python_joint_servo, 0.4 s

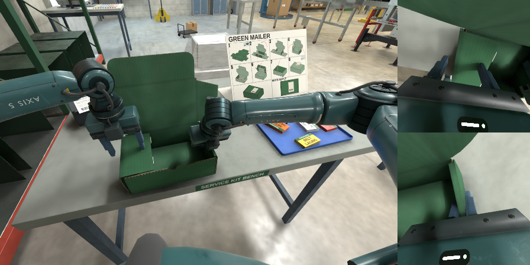R joints 84 40 -97 110 -123 73 -106, 507 -137 828, 44 2 -90, 4 -100 0, 9. L joints 93 29 -93 94 -89 86 -114, 486 93 890, 5 -4 -100, 3 -100 4, 70. Torso joints 313. Base. Camera 109 -20 1249, 73 -18 -66, -24 -97 0
right.servo_j([1.471, 0.701, -1.692, 1.914, -2.147, 1.268, -1.853])
right.gripper.move(0.009)
left.servo_j([1.630, 0.508, -1.622, 1.634, -1.545, 1.494, -1.985])
left.gripper.move(0.070)
torso.move(0.313)
base.move(0.000, 0.000, 0.000)

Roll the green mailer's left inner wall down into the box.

right.servo_j([1.460, 0.700, -1.700, 1.908, -2.153, 1.257, -1.854])
right.gripper.move(0.008)
left.servo_j([1.578, 0.521, -1.698, 1.704, -1.732, 1.397, -1.901])
left.gripper.move(0.048)
